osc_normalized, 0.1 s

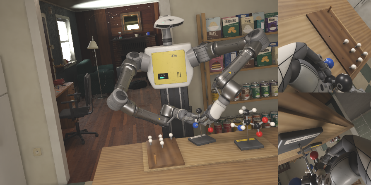R 445 145 117, 89 41 19, -28 83 -48, 11, tips 16 35 133, 27 62 135, 7 62 135, -11 47 60. L 504 182 145, -64 -57 -52, -76 34 56, 15, tips 16 -35 134, 26 -65 135, 7 -67 135, -11 -43 71. Base. Camera 2174 164 648, -97 -18 -19, -16 98 -12

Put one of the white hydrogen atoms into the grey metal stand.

[0.006, 0.006, 0.004, 0.000, 0.000, 0.000, 1.00, 0.000, 0.000, 0.000, 0.000, 0.000, 0.000, 0.000, 0.000, 0.000, 0.000, 0.000, 0.000, -0.005, -0.002, -0.002, 0.000, 0.000, 0.000, 1.00, 0.000, 0.000, 0.000, 0.000, 0.000, 0.000, 0.000, 0.000, 0.000, 0.000, 0.000, 0.000, 0.000, 0.000, 0.000]
